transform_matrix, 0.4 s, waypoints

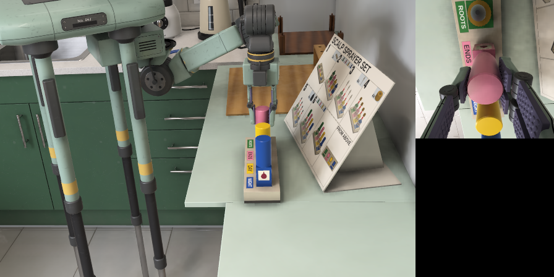R 329 -515 1045, 0 0 -100, 83 -55 0, 34. Base. Camera -245 -1577 1585, 33 83 -44, 91 -40 -7
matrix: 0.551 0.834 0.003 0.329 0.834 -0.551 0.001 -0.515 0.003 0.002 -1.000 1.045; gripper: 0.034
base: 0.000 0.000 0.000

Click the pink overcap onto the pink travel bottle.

matrix: 0.551 0.835 0.003 0.329 0.835 -0.551 0.001 -0.515 0.002 0.002 -1.000 1.021; gripper: 0.000
